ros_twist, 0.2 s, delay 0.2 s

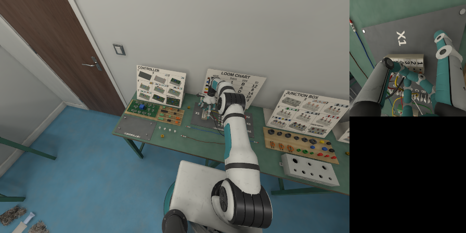R 691 104 896, -31 -1 -95, 45 -88 -13, 0, tips 0 -8 133, 90 -29 145, 5 3 131, -7 9 135, -89 -29 145. Base. Camera 13 206 1760, 53 14 -84, 25 -97 0

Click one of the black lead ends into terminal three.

twist: {linear: {x: -0.002, y: 0.000, z: 0.002}, angular: {x: 0.00, y: 0.00, z: 0.00}}
gripper: {position: 0.016}
thumb: {thumb_x: 0.000, thumb_y: -0.063, thumb_z: 0.033}
index: {index_x: 0.034, index_y: -0.011, index_z: -0.027}
middle: {middle_x: 0.035, middle_y: 0.049, middle_z: 0.026}
ring: {ring_x: -0.037, ring_y: 0.049, ring_z: 0.028}
little: {little_x: -0.047, little_y: -0.016, little_z: -0.034}
cmd_vel: {linear: {x: 0.000, y: 0.000}, angular: {z: 0.00}}
